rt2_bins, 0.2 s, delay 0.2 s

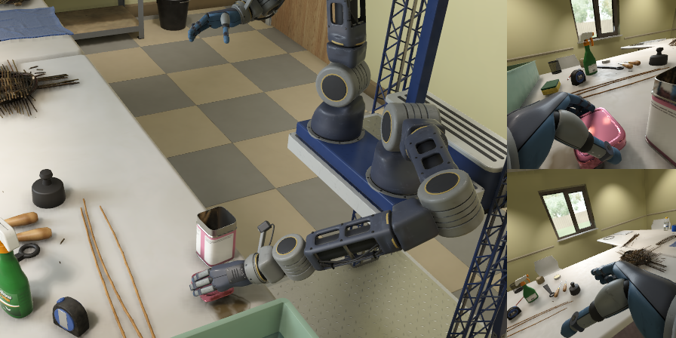R 488 -368 365, 65 63 -42, 70 -71 2, 81, tips 13 -10 103, 18 89 104, 3 90 105, -11 90 102. L 730 164 43, 9 -65 -76, -99 0 -12, 72, tips 14 7 104, 17 -74 106, 3 -81 105, -11 -80 102. Camera 1208 1086 1022, -44 -71 -55, -87 48 6

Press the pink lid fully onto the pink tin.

0 128 128 128 128 128 128 0 128 128 128 128 128 128 128 128 128 128 128 128 124 122 161 131 130 130 75 127 128 128 128 128 128 129 127 128 128 128 128
